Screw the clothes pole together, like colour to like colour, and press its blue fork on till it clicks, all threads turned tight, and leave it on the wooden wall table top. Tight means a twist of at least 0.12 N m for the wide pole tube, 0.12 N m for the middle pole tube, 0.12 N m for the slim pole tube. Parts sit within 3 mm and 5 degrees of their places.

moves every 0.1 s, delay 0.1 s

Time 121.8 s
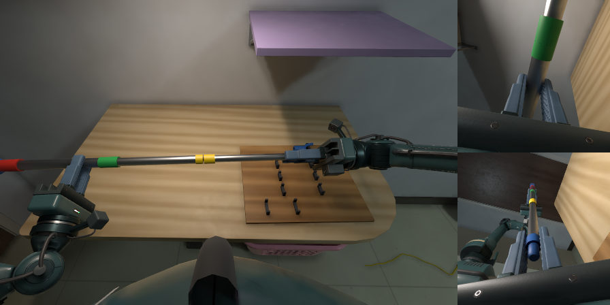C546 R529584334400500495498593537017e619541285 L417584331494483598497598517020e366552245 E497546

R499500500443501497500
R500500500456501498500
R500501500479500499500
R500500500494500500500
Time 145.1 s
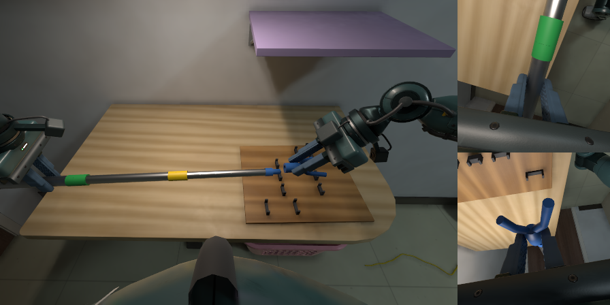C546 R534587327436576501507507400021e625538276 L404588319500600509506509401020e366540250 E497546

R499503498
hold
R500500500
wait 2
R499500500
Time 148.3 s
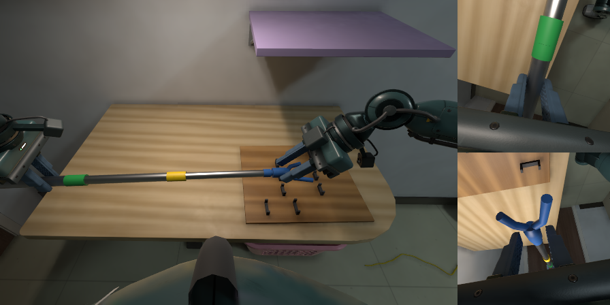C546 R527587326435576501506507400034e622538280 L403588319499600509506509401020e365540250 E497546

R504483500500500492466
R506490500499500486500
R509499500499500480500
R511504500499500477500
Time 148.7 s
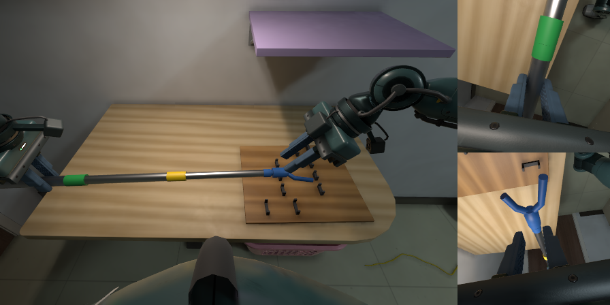C546 R529581326444583501506506400021e621534283 L403588319499600509506509401020e365540250 E497546

R512504501499501476500
R513504501499501476500e479483523
R512503500499501476500e478481522
R510506500499501480500
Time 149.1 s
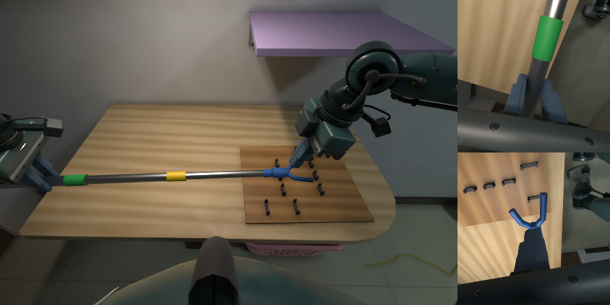C546 R534583326477597500507502400000e614528292 L403588319499600509506509401020e365540250 E497546

R507510500500501486500
R504515500500500492500
R501519499
R497516499
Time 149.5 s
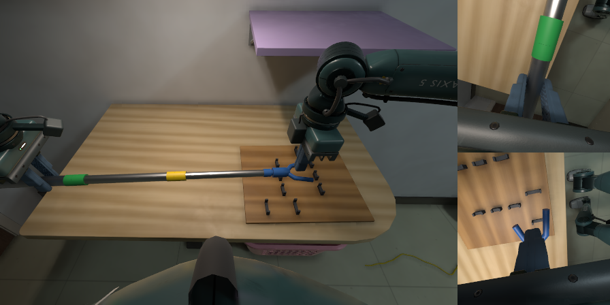C546 R537586326499600500506500400000e607525298 L403588319499600509506509401020e365540250 E497546

R493509499
R490504499
R488501499
R487500499
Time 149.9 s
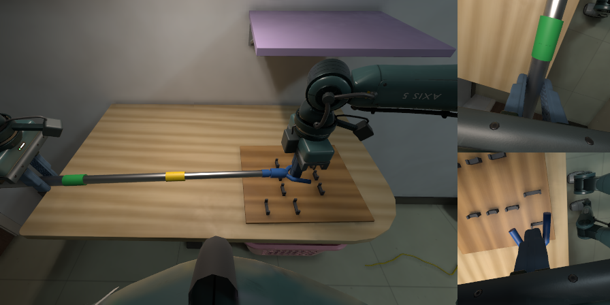C546 R536591326501600500506500400000e605527300 L402588319498600509507509401020e365539250 E497546

R486499499
R485498499
R484498499
R482497499
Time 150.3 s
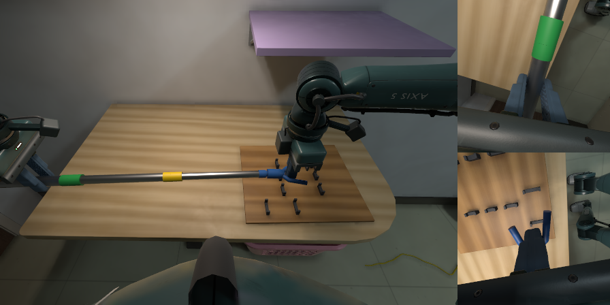C546 R533592326503600500506500400000e602526302 L400588319497600509507509401020e365539249 E497546

R481497499
R481497498
R484498498
hold
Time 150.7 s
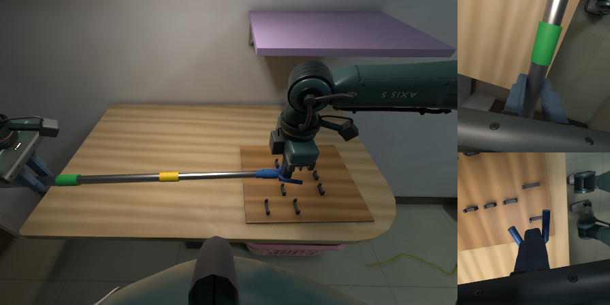C546 R531592326504600500506500400000e600526304 L400588319496600508508509401021e365539249 E497546

R487498499
hold
hold
R494497499
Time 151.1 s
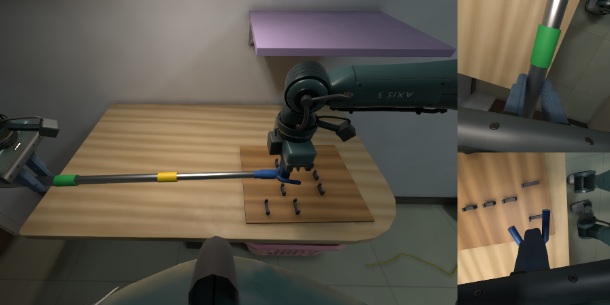C546 R530592326504600500506500400000e599526305 L400588319496600508508509401021e365539249 E497546

R501497500
R510498501
R519497501
R525489501
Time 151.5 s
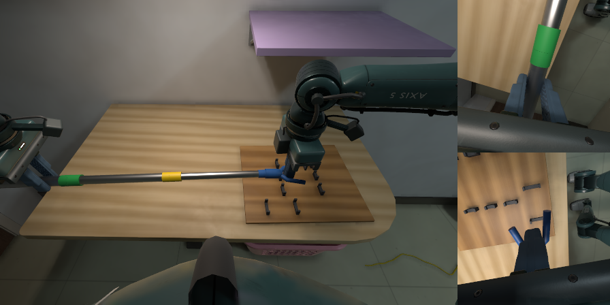C546 R533591326501600500507500400000e602527302 L402588319498600509507509401020e365539250 E497546

R528480501e522493479
R531478495e523491475
R534480486
R538485475
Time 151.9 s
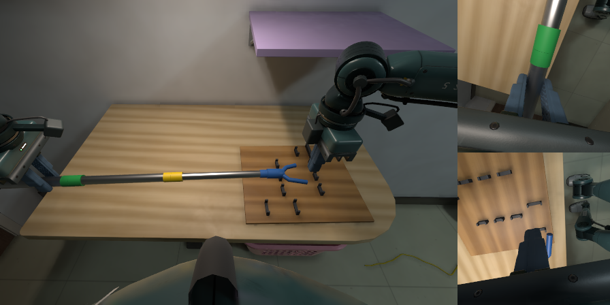C546 R546584325500600500506500400000e612525293 L403588319499600509506509401020e366540250 E497546

R542491465
R543494461
R541494462
R534495468
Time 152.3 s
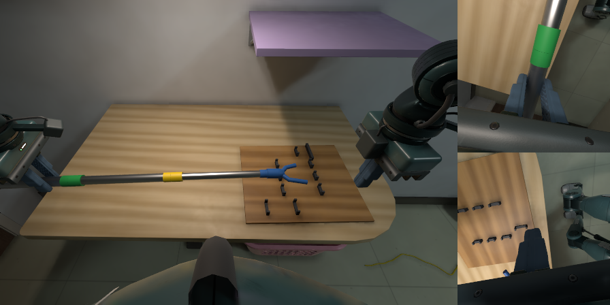C546 R564580310499600500506500400000e626528272 L403588319499600509506509401020e365540250 E497546

R526497476
R514498487
hold
R500500500
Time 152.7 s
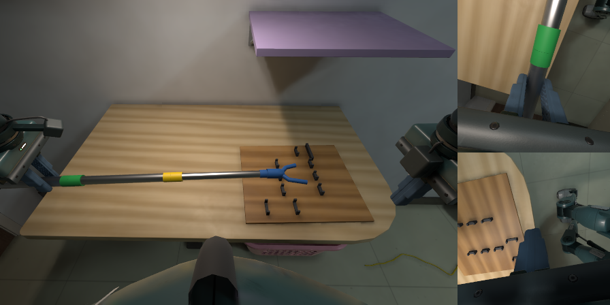C546 R573578302499600500507500400000e632533255 L403588319499600509506509401020e365540250 E497546

hold
hold
L505502506500499499500
R500500500500500500540 L512506514500498499500
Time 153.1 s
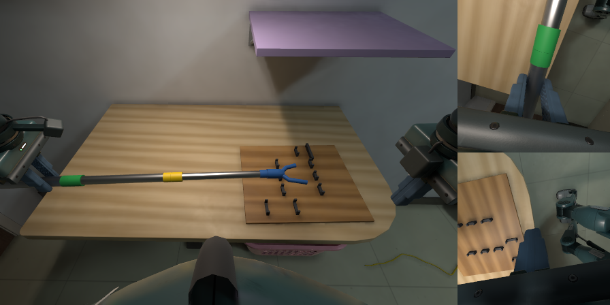C546 R573578302499600500507500400000e632533255 L403588320499600509507509401020e365540250 E497546

L521511525500496500500
L528516534501495500500
L533519540501495499500
L535519542501495499500
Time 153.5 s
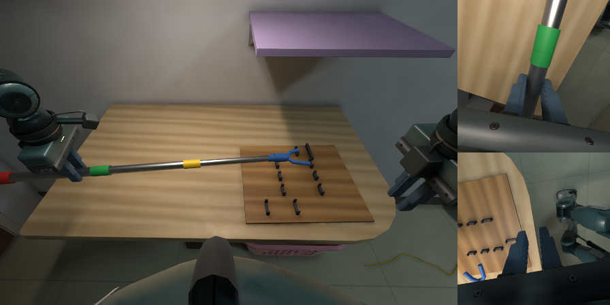C546 R573578302499600500507500400022e632533255 L413594332498600508513509401020e370544263 E497546

L535519542500494499500
L535519542501494500500
L535519542501495500500
L535519542501495499500e541509538
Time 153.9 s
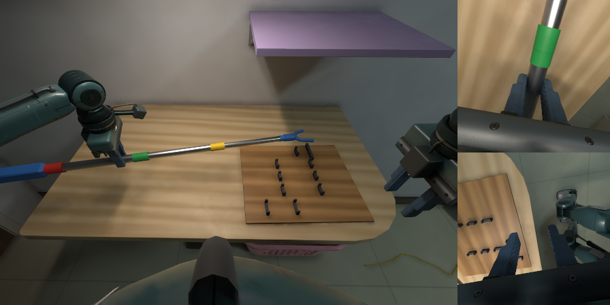C546 R573578302499600500507500400040e632533255 L428603350498600508522508403020e383550283 E497546

L535519542501494499500e544506535
L534518542501494499500
L531519537501495499500
L525519531501497499500
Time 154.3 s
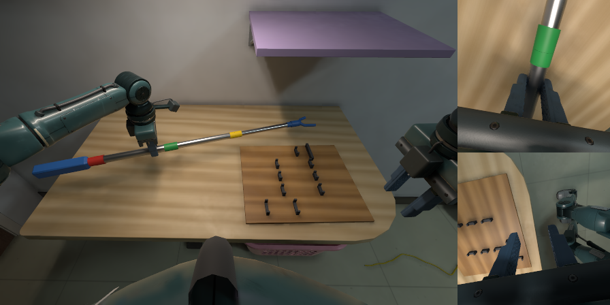C546 R573578302499600500507500400040e632533255 L443612368498600507531507405020e403554299 E497546

L518520523501498500500
L512520516
L509520511
L507518510
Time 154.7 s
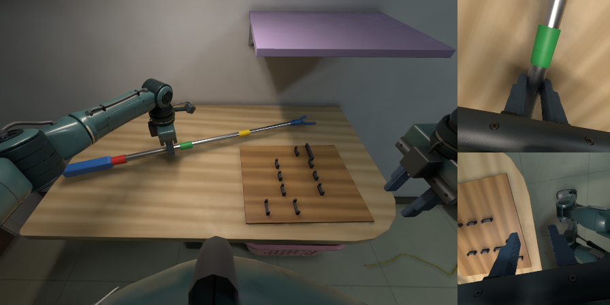C546 R573578302499600500507500400040e632533255 L450621378497600507534508406020e419557305 E497546

L506514507
L504508505
L501503502
hold
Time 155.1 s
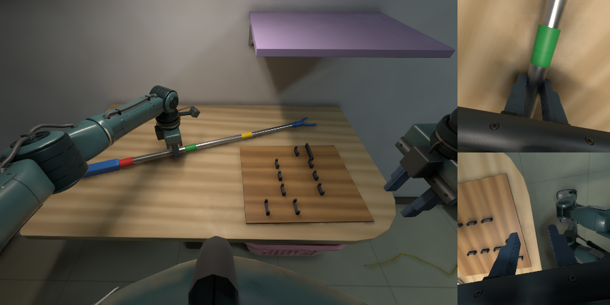C546 R573578302499600500507500400040e632533256 L452626381498600508533508406020e427559307 E497546

hold
L500504500
L500506500
L500500500500500499500
hold
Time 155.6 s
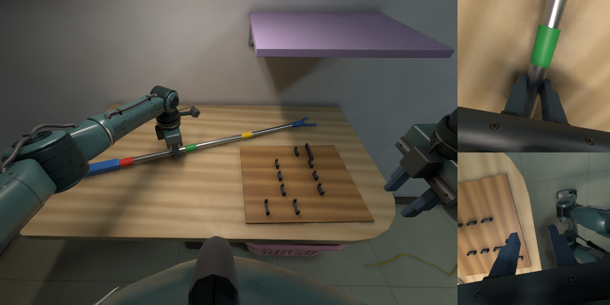C546 R573578302499600500507500400040e632533256 L452626381497600508533508406020e428559307 E497546

L500500500500500500500
hold
hold
hold
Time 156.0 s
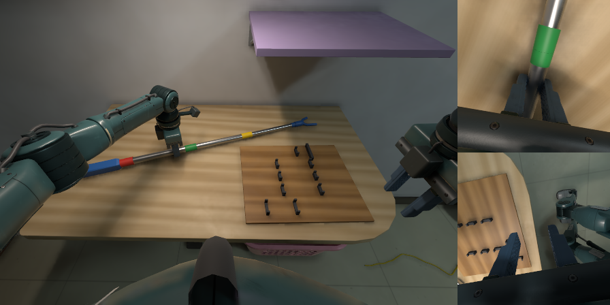C546 R573578302499600500507500400040e632533255 L452626380498600508533508406020e427559307 E497546

L500500500500500500515
hold
hold
hold
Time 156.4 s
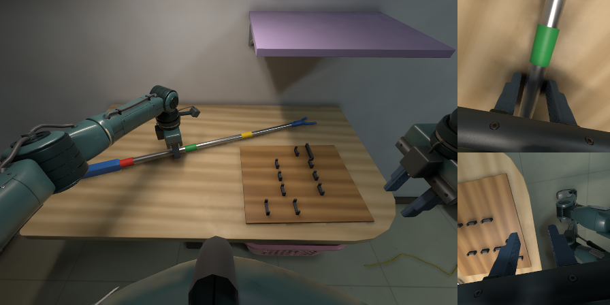C546 R573578302499600500507500400040e632533255 L452626380498600508533508406035e427559307 E497546

L500499500
L500494500
L499486500
L498474497
L495466491500500501500
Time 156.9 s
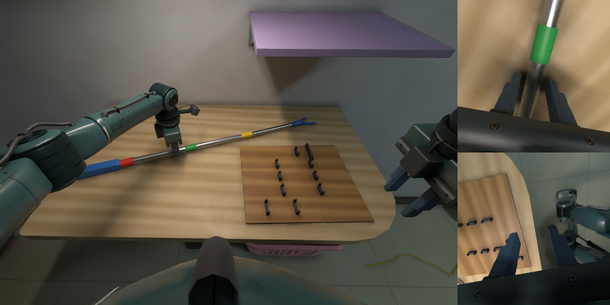C546 R573578302499600500507500400040e632533255 L452623380498600508533508406035e426558307 E497546

L489466478
L484469465
L479471456500499500500e446492477
L478472452e449490474
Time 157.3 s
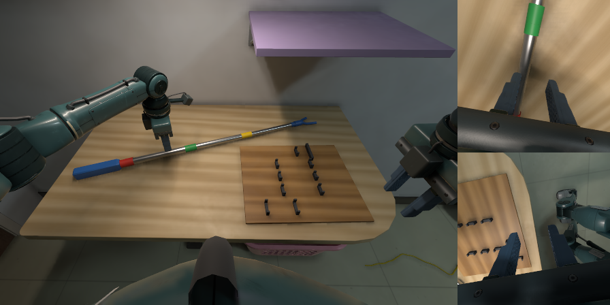C546 R573578302499600500507500400040e632533255 L448609371497600508533509406035e410554303 E497546

L479473451
L480475455
L484482465
L490488477
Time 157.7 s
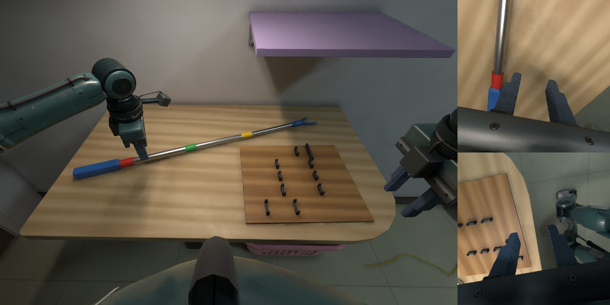C546 R573578302499600500507500400040e632533255 L439597351497600509533510406035e390550291 E497546

L496495489
L499498497
hold
L500500500
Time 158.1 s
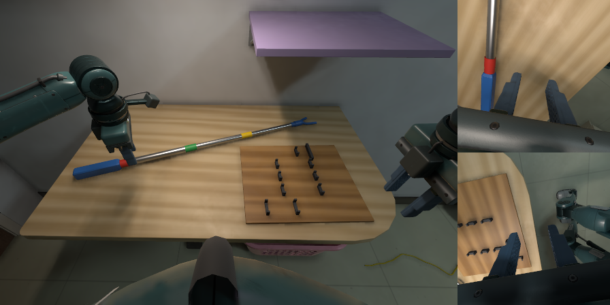C546 R573578302499600500507500400040e632533255 L437594344497600508534509406035e386549287 E497546

hold
hold
hold
hold
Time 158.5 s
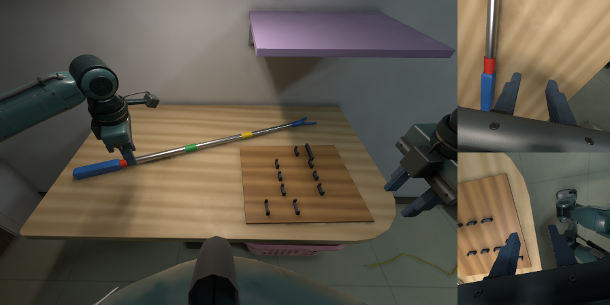C546 R573578302499600500507500400040e632533255 L437594344497600508534509406035e386549287 E497546

hold
hold
hold
hold
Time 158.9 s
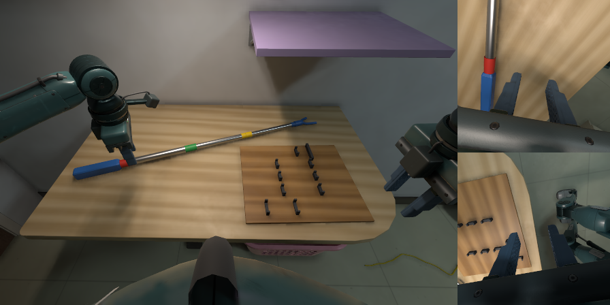C546 R573578302499600500507500400040e632533255 L437594344497600508534508406035e386549287 E497546

done
